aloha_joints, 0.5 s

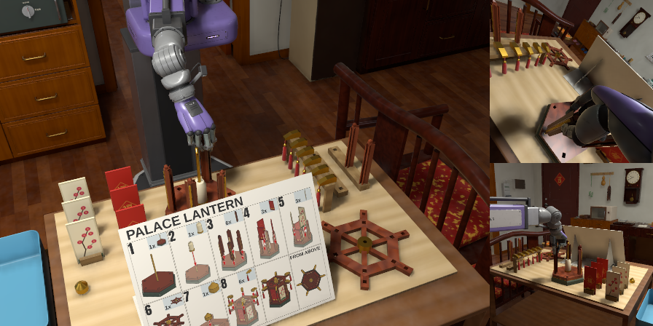R joints 15 88 41 20 -62 -35, 640 -85 981, -8 1 -100, 96 27 -8, 9, tips 16 37 123, 22 66 122, 5 57 118, -8 31 78, -18 32 70. Torso joints 703. Base. Camera 1677 -376 1803, -72 28 -64, 37 93 -1
[0.257, 1.543, 0.041, 0.344, -1.075, -0.614, 0.10, 0.016, 0.037, 0.123, 0.022, 0.066, 0.122, 0.005, 0.057, 0.118, -0.008, 0.031, 0.078, -0.018, 0.032, 0.070, 0.703, 0.000, 0.000, 0.000]

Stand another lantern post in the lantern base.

[0.257, 1.519, 0.040, 0.350, -1.053, -0.624, 0.00, 0.016, 0.052, 0.118, 0.021, 0.058, 0.120, 0.005, 0.052, 0.116, -0.009, 0.031, 0.077, -0.017, 0.032, 0.071, 0.703, 0.000, 0.000, 0.000]
